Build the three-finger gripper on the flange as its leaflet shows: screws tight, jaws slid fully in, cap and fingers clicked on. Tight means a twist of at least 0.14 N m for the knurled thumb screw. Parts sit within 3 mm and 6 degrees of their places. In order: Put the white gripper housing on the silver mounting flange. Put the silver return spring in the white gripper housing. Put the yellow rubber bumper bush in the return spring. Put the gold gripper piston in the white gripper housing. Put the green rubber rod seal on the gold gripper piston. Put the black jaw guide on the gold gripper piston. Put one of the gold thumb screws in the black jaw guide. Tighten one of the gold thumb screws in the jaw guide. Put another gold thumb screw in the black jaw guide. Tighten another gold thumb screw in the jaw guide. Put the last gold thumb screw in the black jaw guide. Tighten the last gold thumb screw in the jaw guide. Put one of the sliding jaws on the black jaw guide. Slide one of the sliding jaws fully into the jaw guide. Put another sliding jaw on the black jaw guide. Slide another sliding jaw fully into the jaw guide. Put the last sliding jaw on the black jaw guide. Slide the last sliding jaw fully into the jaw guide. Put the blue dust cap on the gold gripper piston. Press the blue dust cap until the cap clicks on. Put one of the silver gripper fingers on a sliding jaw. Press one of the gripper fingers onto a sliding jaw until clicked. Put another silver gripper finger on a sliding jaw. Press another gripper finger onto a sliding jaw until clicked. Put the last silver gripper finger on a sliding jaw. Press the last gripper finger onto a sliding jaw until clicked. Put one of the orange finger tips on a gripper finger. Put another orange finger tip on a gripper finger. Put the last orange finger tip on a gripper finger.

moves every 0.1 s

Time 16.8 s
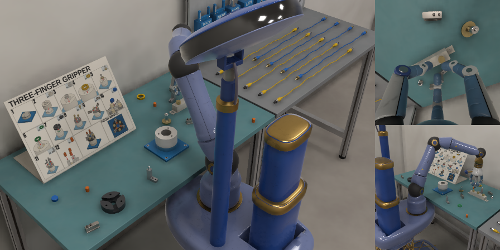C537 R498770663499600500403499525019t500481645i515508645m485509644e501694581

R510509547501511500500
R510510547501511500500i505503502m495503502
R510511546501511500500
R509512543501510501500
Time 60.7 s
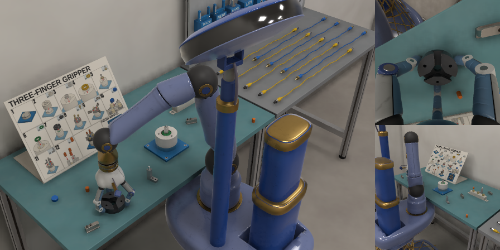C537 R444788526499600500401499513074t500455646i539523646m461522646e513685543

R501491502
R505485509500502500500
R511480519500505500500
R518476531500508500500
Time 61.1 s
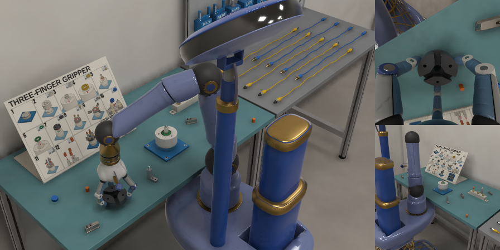C537 R446782530499600500401499516074t500455646i539523646m461522646e518684547

R524475541500510500500
R527476547500512499500
R528477548501512499500e536500523
R527479548501512499500e535502522
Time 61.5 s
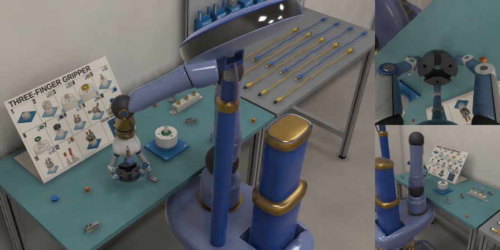C537 R457772549499600500405499532074t500455646i539523646m461522646e534683557

R528481549501512499500
R528481550501513499500
R529482550501513499500
R529483551501512499500
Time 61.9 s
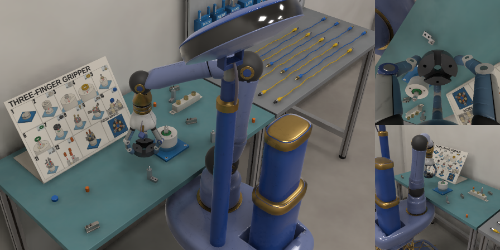C537 R469764570499600500413499549074t500455646i539523646m461522646e549685563

R529485550501512499500
R528487549501512499500e518505503
R527489547501512499500e514504502
R521496538501510499500e507502499
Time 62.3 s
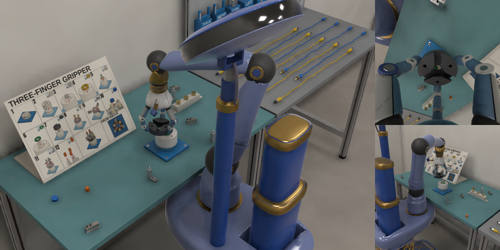C537 R481759592499600500423499564074t500455646i539523646m461522646e557687564

R514502525501507500500
R507504513
R502504505
hold
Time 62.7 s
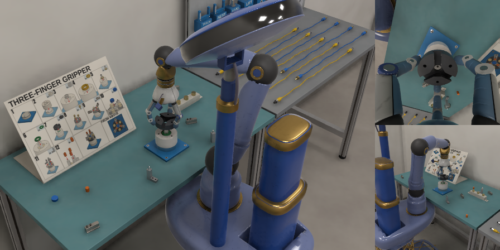C537 R485760599499600501427499568074t500455646i539523646m461522646e558688564

hold
hold
R500502499500501499500i479489495m521489495
R500506499
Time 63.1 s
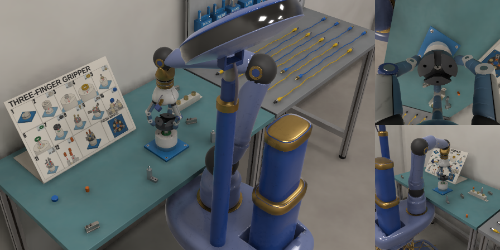C537 R484761598500600501427499569074t500455646i539523646m461522646e557687564

R500509499
R500512500
R500513500
R500511500
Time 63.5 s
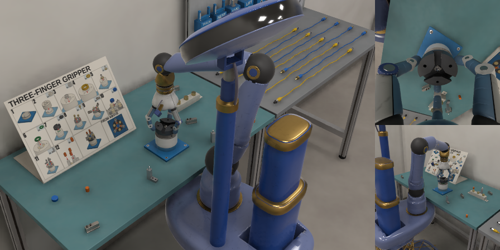C537 R484767598500600501427500569074t500455646i539523646m461522646e556687563

R500509500
R500507500
hold
hold
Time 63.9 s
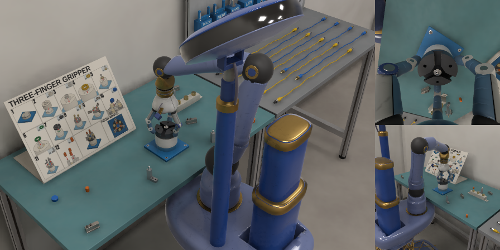C537 R484769598500600501427499569074t500455646i539523646m461522646e555687563

hold
R501500500500500501500
R501501501
R500502501
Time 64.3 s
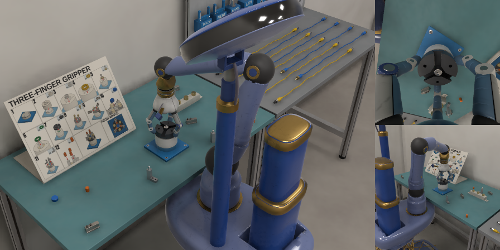C537 R485770599499600501427499569074t500455646i539523646m461522646e556687563

R499502500
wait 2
R500500500t500512498i485491497m516492497
Rt500504499i495497499m505497499
Rt500499500i501500500m499500500
Rt500499500i501501500m499500500
Rt500498500i501501500m499501500
Rt500498500i501501500m498501500
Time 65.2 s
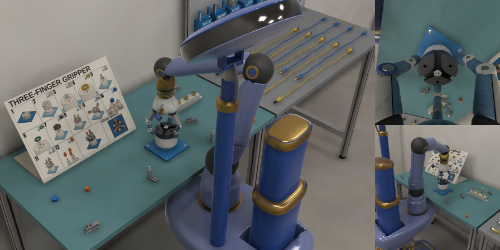C537 R484770598499600501427499569079t500453646i541524646m459524646e555687563

Rt500494500i504503500m495503500
Ri505503500m495503500
Ri504502500
Ri502500500
hold
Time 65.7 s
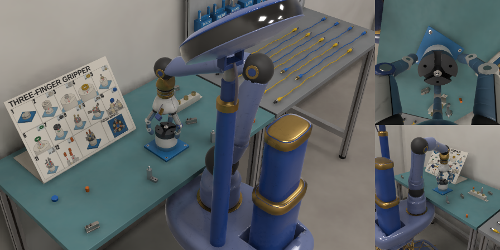C537 R484770598499600501427499569090t500447646i546527646m454526646e555687563

hold
R500481500
R501465501500499500500t500503500i497499500m503498500e510503503
R502471505500497500500t500509500i492496500m508495500e506503504
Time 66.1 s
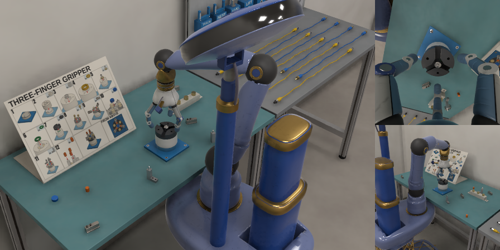C537 R485761599498600501427498568087t500449646i545526646m456526646e558687564

R502486511500494500500t500512500i489494500m511494500e499501504
R503495520500490500500t500512500i490494500m510494500e494499505
R505500528500487499500t500512500i490494500m510494500e491498507
R506503535500483499500t500512500i490494500m510494500
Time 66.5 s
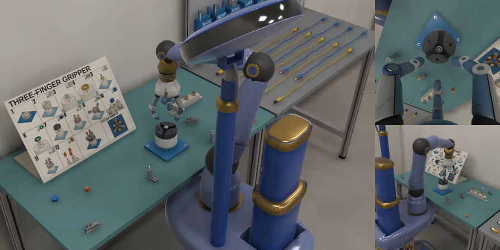C537 R486760609499600500417499555058t500464647i533519647m468519646e556687566

R506504539500481500500t500512500i490494500m510494500
R507505541501480500500t500510500i490494500m510494500
R508507541501480500500t500504499i495497499m505497499e486500515
R507508541501480500500t500501500i499499500m501500500e492504523
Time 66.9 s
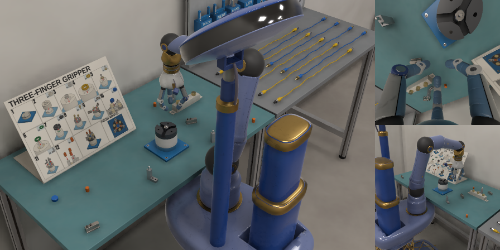C537 R489762626499600499404499528036t500474646i523513646m477513646e549686571

R507508542501480500500t500501500i499499500m501500500
R507509542501479500500t500507498i492495497m508496497
R507511541501480500500t500501500i499499500m501499500
R507513540501481500500t500502499i497498499m503498499
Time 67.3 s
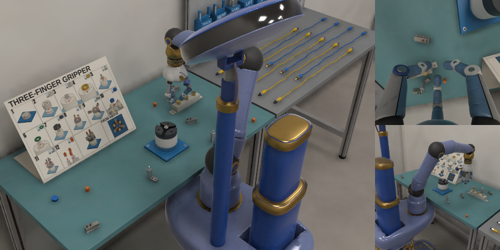C537 R492766644500600499400499498029t500478646i520511645m481511645e551692587

R506513539501481500500t500506498i492496497m508495497
R505514534501483500500t500500501i499500500m500500501
R504514528502486500500t500504499i494497498m505497498
R503512519502490501500t500495502i505503503m495503503
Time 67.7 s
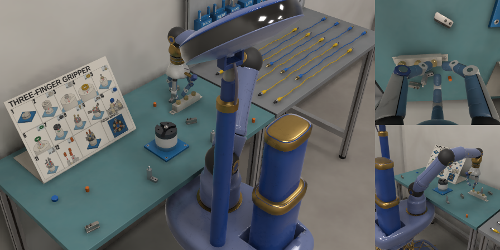C537 R494772657499600499403499475021t500480645i515509644m484509644e553701601

R502510512501494500500
R501507505m495503502
R500504502
hold
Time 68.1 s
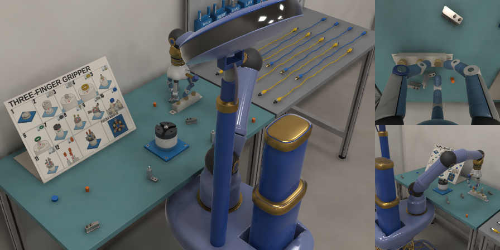C537 R495775660500600500404500471031t500476646i520512647m480512646e553704604

hold
hold
R499505499500499501500
R499511499
R500514499
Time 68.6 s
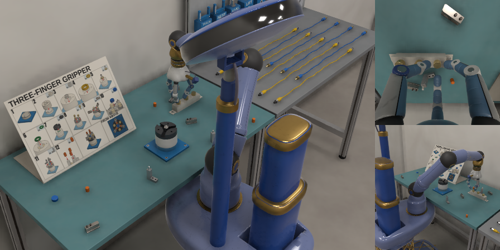C537 R494777659499600500404499471032t500476647i520512647m479512646e554704604

R500513500
R500508500
hold
hold
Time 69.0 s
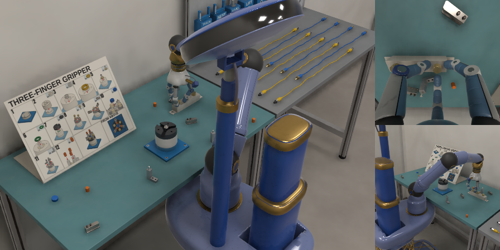C537 R494781659499600500404499471032t500476647i520512647m479512646e555705605

Rt500503500i498499500m502499500
Rt500505500i496497500m504498500
Rt500505500
Rt500505500i495497500m504498500
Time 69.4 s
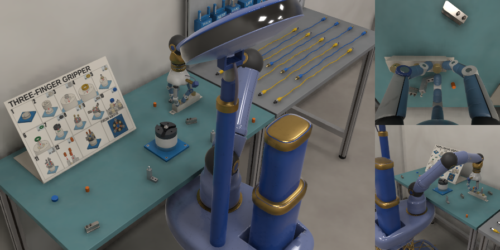C537 R494781659499600500404499471023t500481647i517509647m482510646e555705605

Rt500505500i495498500m504498500
Rt500505500i495498500m504498500
Rt500505500i495497500m504497500
Rt500501499i498499499m501499499
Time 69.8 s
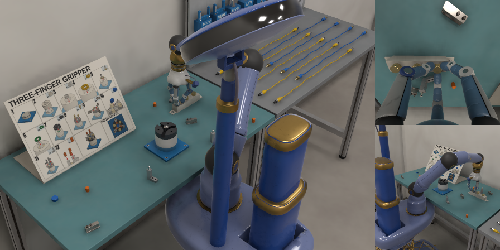C537 R494781659499600500404499471016t500485647i513508648m485509647e555705605

Rt500504497i494496496m505497497
Rt500507496i490494494m509494495
Rt500509496i489493494m511494494
Ri490494494
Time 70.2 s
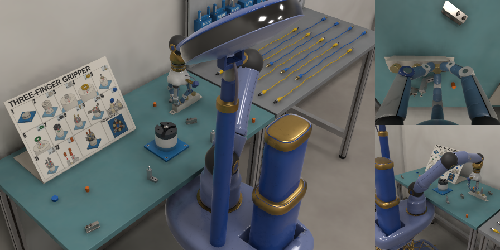C537 R494781659499600500404499471014t500485646i512507646m485508646e555705605

hold
hold
R500493500
R500485500
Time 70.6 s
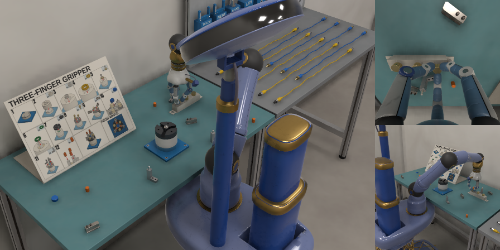C537 R494779659499600500404499471014t500485646i512507646m486508646e554705605

R500478500
R499475499500499500500
R498477491500494500500
R497480482500486500500i491496496m510493495
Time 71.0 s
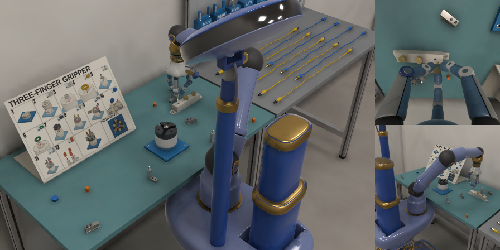C537 R494769657499600500407499464014t500486646i511505645m486510646e554703602

R495481469500476500500i492497496m510491494
R493481457499467500500
R492481448499460500500
R491482445499456500500
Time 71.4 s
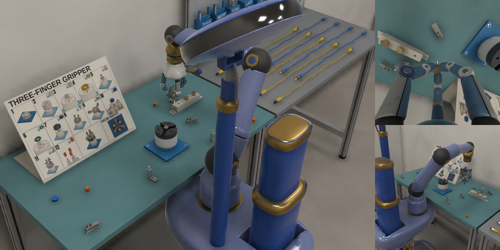C537 R491761638498600501436500423014t500485646i511506645m486509646e559699594

R491484442499455500500
R491486442499455500500i492498496m510491494
R492489447498458500500
R492493453498462499500
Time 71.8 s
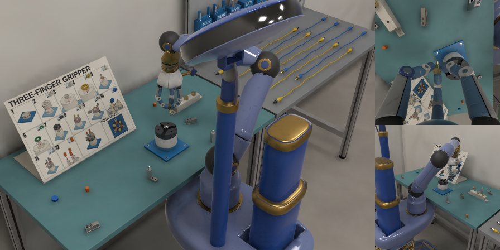C537 R487755614499600500495500400014t500485646i511506645m485509646e566701592

R494499464498471499500
R496504476498481500500e502508512
R498505488499491500500e501506509
R499504496499497500500t500507497i494499498m508492495e500503504
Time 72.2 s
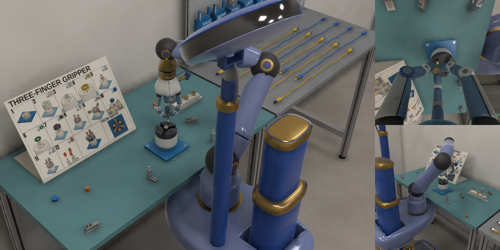C537 R486757605499600500519500402014t500485646i511506645m485509646e566703596

R500502499t500506497i496500499m507492496
Ri496501499
Ri496500499m508492495
hold
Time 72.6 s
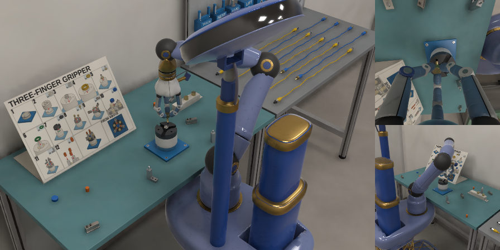C537 R486757605499600499520499402014t500485646i511507646m485509647e567704596

hold
R501503501500500501500
R501506502500501502500
R501508501
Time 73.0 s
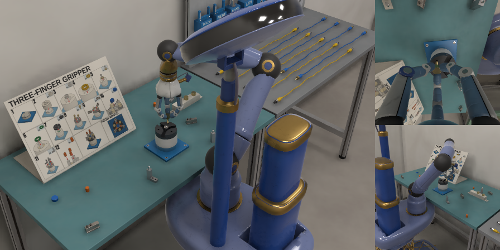C537 R486759605498600499519499402014t500485646i511507646m485509646e568704596

R500508500
R500505500
Ri497499499m509492495
hold
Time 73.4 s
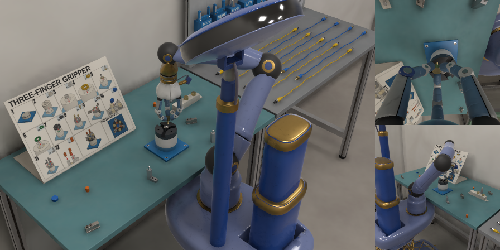C537 R486761605498600499519499402014t500485646i511507646m485509646e568705596

hold
R500508500
R500515500
R500511500
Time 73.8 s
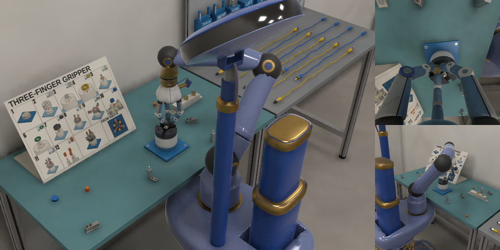C537 R486765605498600499519499402014t500485646i511507646m485509646e568705597

hold
hold
R498501500501523499500
R497500499501547498500e490475469
